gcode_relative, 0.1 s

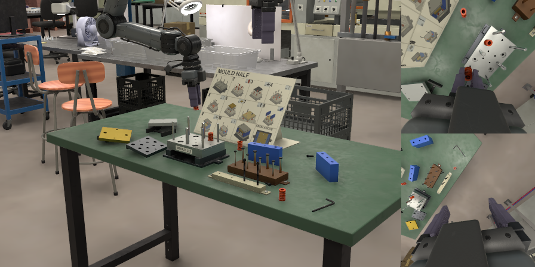R 342 -472 479, 0 0 -100, 0 -100 0, 94. L 231 110 182, 8 -3 -100, -45 -89 -1, 18. Base. Camera 49 -1745 622, 10 95 -29, 99 -11 -2

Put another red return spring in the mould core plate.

T2 G91 G1 X-1.7 Y-7.4 Z-9.1 A-0.3 B-0.7 C0.0 S9.8
